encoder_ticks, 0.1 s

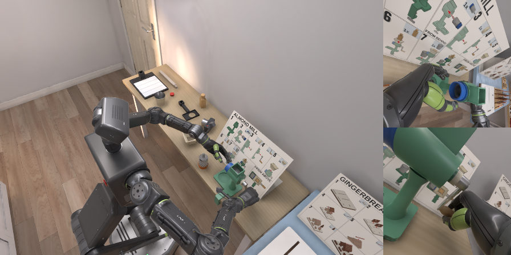R joints -61 100 27 110 -19 -28 115, 509 -416 55, 47 -1 -89, 89 0 47, 0, tips 14 41 123, 16 55 124, 6 45 63, -10 43 56, -22 42 51. L joints 66 10 -75 88 60 -41 126, 493 -213 154, -18 -97 -18, -76 2 65, 68, tips 15 -6 125, 23 -88 126, 6 -88 125, -10 -40 66, -22 -39 60. Torso joints 356. Base. Camera -35 -654 1166, 38 54 -75, 81 -58 0
1355,3187,2350,3304,1835,1726,3361,0,14,41,123,16,55,124,6,45,63,-10,43,56,-22,42,51,2800,2162,1198,3046,2729,1578,3482,68,15,-6,125,23,-88,126,6,-88,125,-10,-40,66,-22,-39,60,356,0,0,2048

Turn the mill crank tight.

1405,3138,2300,3343,1821,1719,3332,0,15,51,119,18,42,120,6,46,63,-11,43,56,-21,41,51,2797,2163,1197,3043,2730,1581,3478,68,15,-5,125,23,-88,126,6,-88,125,-10,-40,66,-22,-39,59,358,0,0,2048
